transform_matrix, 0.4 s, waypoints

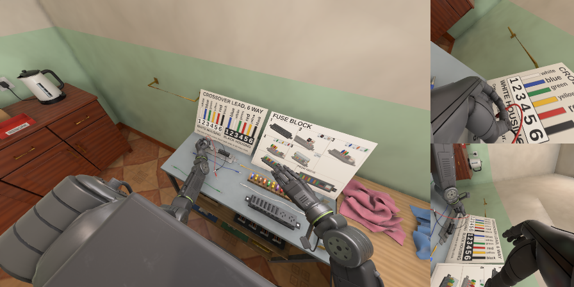R 418 -65 243, 73 27 -63, 11 86 50, 81, tips 13 -10 103, 18 89 104, 3 90 105, -11 90 102, -24 88 86. L 584 346 75, 99 -14 9, -16 -96 23, 0, tips 15 -34 90, 16 -45 92, 5 -37 53, -9 -36 47, -19 -35 43. Base. Head 29 50. Camera 120 37 700, 56 31 -77, 48 -88 0
right matrix: -0.679 0.109 0.726 0.418 0.428 0.862 0.271 -0.065 -0.596 0.495 -0.632 0.243; gripper: 0.081; thumb: 0.013 -0.010 0.103; index: 0.018 0.089 0.104; middle: 0.003 0.090 0.105; ring: -0.011 0.090 0.102; little: -0.024 0.088 0.086
left matrix: -0.056 -0.157 0.986 0.584 0.239 -0.961 -0.139 0.346 0.970 0.227 0.091 0.075; gripper: 0.000; thumb: 0.015 -0.034 0.090; index: 0.016 -0.045 0.092; middle: 0.005 -0.037 0.053; ring: -0.009 -0.036 0.047; little: -0.019 -0.035 0.043
base: 0.000 0.000 0.000
head: 0.504 0.873

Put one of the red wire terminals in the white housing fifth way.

right matrix: -0.679 0.109 0.726 0.418 0.428 0.862 0.271 -0.065 -0.596 0.495 -0.633 0.243
left matrix: -0.056 -0.157 0.986 0.588 0.239 -0.961 -0.139 0.343 0.970 0.228 0.091 0.066; thumb: 0.018 -0.054 0.076; index: 0.021 -0.024 0.073; middle: 0.005 -0.038 0.053; little: -0.018 -0.035 0.044
head: 0.503 0.873
